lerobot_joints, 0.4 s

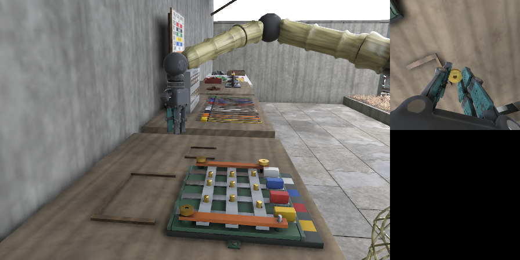R joints 114 46 51 85 108 71 -6, 841 -384 99, 0 -1 -100, 59 -81 1, 25. Torso joints 647. Base. Camera 907 665 373, -13 -96 -26, -99 13 1
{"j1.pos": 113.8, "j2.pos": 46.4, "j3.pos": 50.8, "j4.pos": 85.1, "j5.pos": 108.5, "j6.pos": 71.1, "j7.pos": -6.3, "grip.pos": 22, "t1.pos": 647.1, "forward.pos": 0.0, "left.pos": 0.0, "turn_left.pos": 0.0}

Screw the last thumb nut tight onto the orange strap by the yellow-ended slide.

{"j1.pos": 112.2, "j2.pos": 43.7, "j3.pos": 55.2, "j4.pos": 92.7, "j5.pos": 106.1, "j6.pos": 71.2, "j7.pos": -31.4, "grip.pos": 0, "t1.pos": 648.1, "forward.pos": 0.1, "left.pos": 0.0, "turn_left.pos": 0.0}
